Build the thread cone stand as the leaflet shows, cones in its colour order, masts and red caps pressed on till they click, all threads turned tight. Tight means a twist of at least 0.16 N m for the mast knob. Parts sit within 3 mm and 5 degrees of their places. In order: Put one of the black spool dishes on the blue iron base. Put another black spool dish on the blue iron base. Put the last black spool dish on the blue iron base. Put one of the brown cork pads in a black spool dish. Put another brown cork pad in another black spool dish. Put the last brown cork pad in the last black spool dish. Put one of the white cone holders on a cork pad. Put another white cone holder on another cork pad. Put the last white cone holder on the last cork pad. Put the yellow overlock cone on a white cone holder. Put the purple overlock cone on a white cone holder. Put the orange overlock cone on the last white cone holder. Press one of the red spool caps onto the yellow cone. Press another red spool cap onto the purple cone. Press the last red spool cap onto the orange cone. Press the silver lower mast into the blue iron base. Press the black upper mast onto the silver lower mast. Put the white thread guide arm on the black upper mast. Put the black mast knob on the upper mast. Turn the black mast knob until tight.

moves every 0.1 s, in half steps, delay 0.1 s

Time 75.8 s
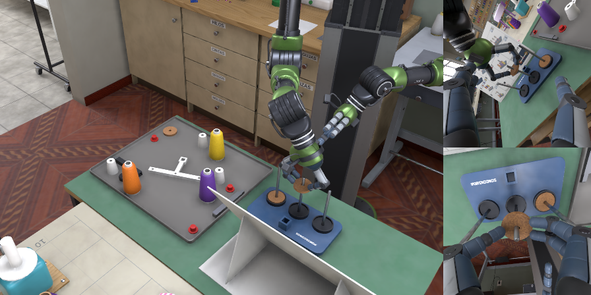C540 R553716470505599509427497568035t500474629i512526630m488526631e546672561 L569701501433529432486586549126t500575645i512426647m488426647e688668564

R498552498538500478500
R498556498534500480500
R498562500526500483500
R498568500517500490500
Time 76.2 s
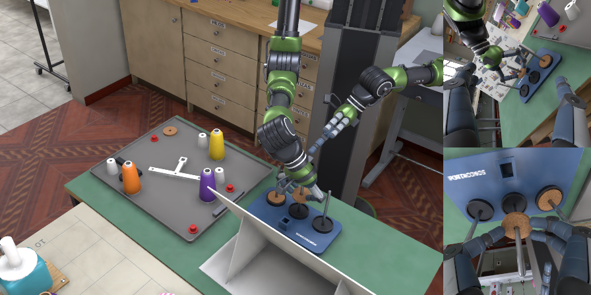C540 R553725469517594529426492567035t500474629i512526630m488526631e544669551 L569701501433529432486586549126t500575645i512426647m488426647e688668564

R498568502
R498556502
R500538502
R500520502
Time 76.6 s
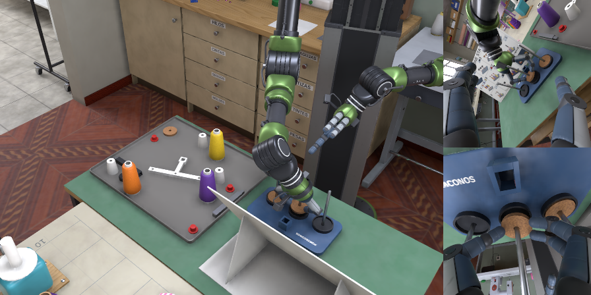C540 R553735470519593533426491567035t500473629i512525630m488526631e543667547 L569701501433529432486586549126t500575645i512426647m488426647e688668564

hold
hold
hold
R500500502500498500500t500505498i500497500m500496499
R500498502500496500500t500502500i500499500m500499500
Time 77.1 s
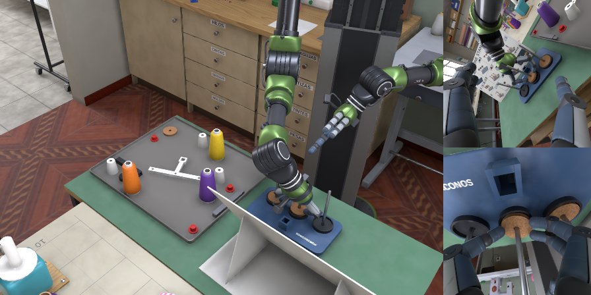C540 R553736469518593532426492566035t500474629i512525630m488526631e543667547 L569701501433529432486586549126t500575645i512426647m488426647e688668564

Rt500499500i500501500m500501500
R498494502t500497500i500502500m500502500
R498482500500498500500t500496500i500504500m500504500
R498464496t500491504i500509504m500509504
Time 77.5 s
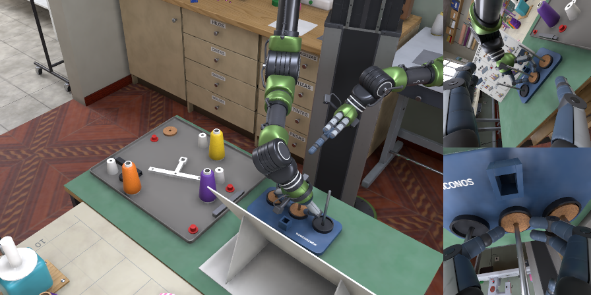C540 R552735469518593533425492565041t500470629i512528630m488529631e543667547 L569701501433529432486586549126t500575645i512426647m488426647e688668564

R495436491t500491506i500509506m500509505
R492412487m500506505
R490394483
R490386483i500501501m500501501
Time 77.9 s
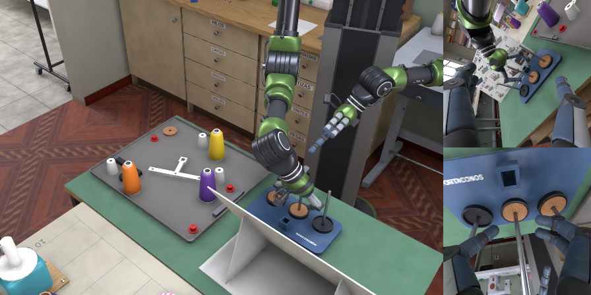C540 R551723467518593532425492565057t500462635i512536636m488536636e542666546 L569701501433528432486586549126t500575645i512426647m488426647e688668564

R486386485500502500500
R481392494500504500500
R462416520500514504500
R439446549501526506500
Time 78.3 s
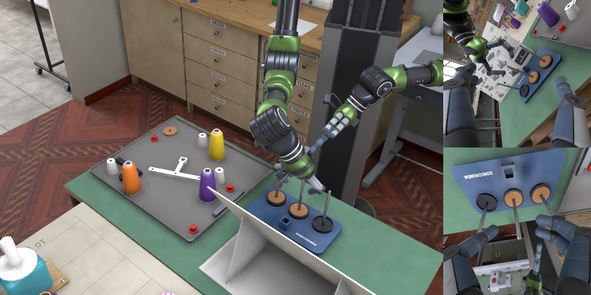C540 R548706466518593531426492567057t500462635i512536636m488536637e541665544 L569701501433529432486586549126t500575645i512426647m488426647e688668564

R415478584501540510500
R397498604499550510500
R388510617499558512500
R385514622500562514500
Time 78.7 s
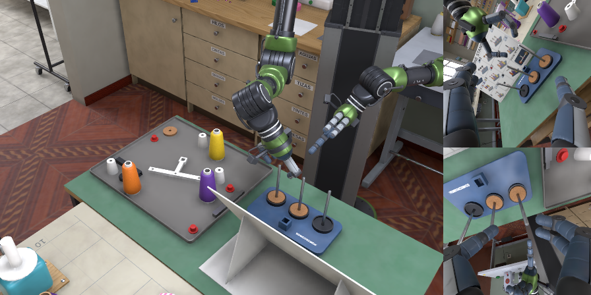C540 R533704480521594526446489584057t500462635i512536636m488536637e540671560 L569701501432528432486586549126t500575645i512426647m488426647e688668564

R385516622500564516500
R385516622500564516500
R385516622500564518500
R385516622500566518500
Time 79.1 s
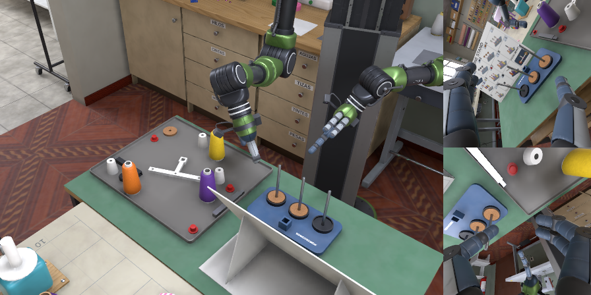C540 R512707502521596517485486598057t500462635i512536636m488536637e543675577 L569701501432529432486586549126t500575645i512426647m488426647e688668564

R385516622500568518500
R385516622498568518500
R385516622498568518500
R385516622500566518500
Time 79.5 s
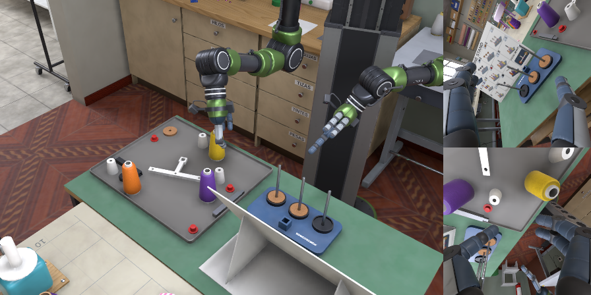C540 R493709522517598508525488596057t500462635i512536636m488536637e551676588 L569701501433529432486586549126t500575645i512426647m488426647e688668564

R385516622500566518500
R385518622500566518500
R385518622500566518500
R385518622500564516500
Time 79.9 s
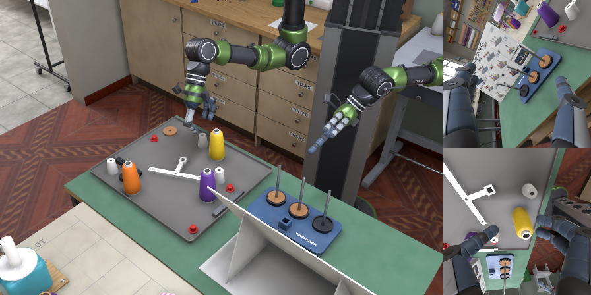C540 R477712539511599503555492583057t500462635i512536636m488536637e555676590 L569701501433529432486586549126t500575645i512426647m488426647e688668564

R385516622500562516500
R387520619502558516500
R395534608502552516500
R412554590501542512500
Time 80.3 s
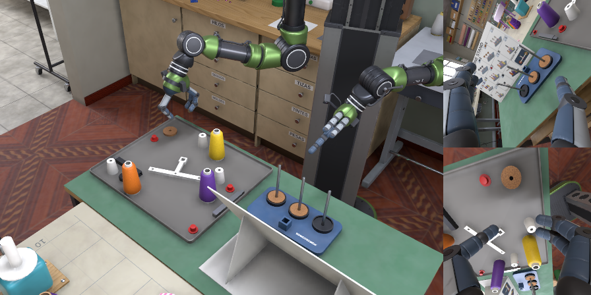C540 R459715559504600500580497560057t500462635i512536636m488537637e553676588 L569701501433529432486586549126t500575645i512426647m488426647e688668564

R438584561501528508500
R466606534501516506500
R488602515
R496580504
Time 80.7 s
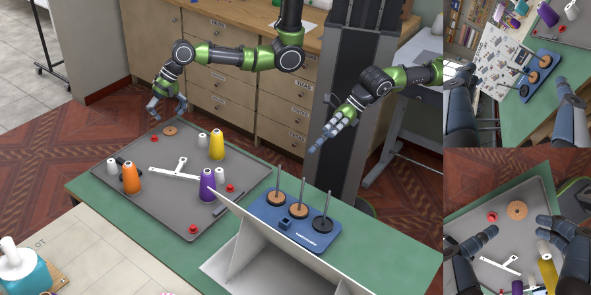C540 R451731567501600499587500548057t500462635i512536636m488537637e551676587 L568701501433529432486586549126t500575645i512426647m488426647e688668564

R500546502
hold
hold
hold
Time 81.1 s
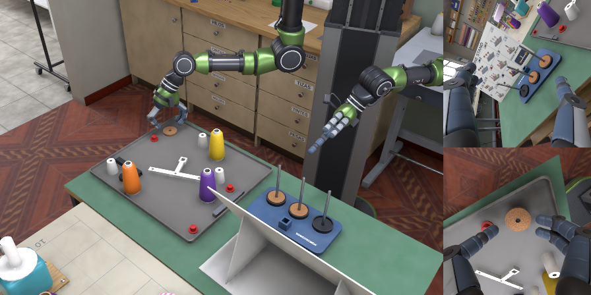C540 R451736567500600500587500549057t500462635i512536636m488537637e552676587 L568701501433529432486586549126t500575645i512426647m488426647e688668564

hold
hold
hold
R502500498
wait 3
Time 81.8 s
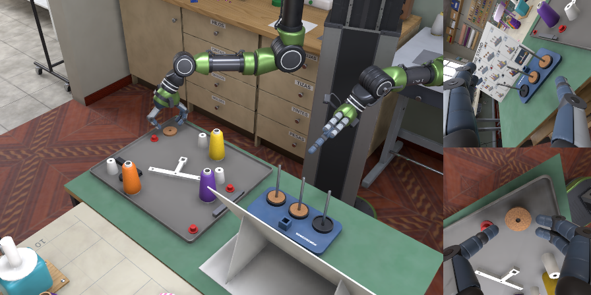C540 R451736566500600500587500549057t500462635i512536636m488537637e552676587 L569701501433529432486586549126t500575645i512426647m488426647e688668564

R502504502
R502510502
R502520502
R502526502
R500526502
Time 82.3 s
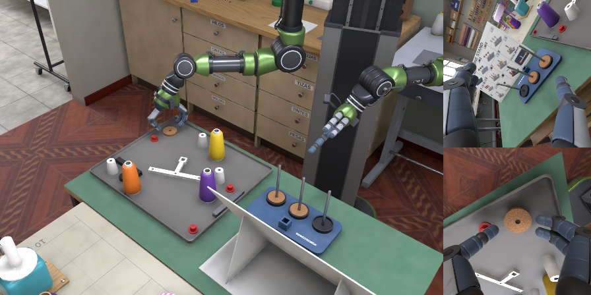C540 R451739566500600500587500549057t500462635i512536636m488537637e552676587 L569701501433529432486586549126t500575645i512426647m488426647e688668564

R500520500
R500512500
hold
hold
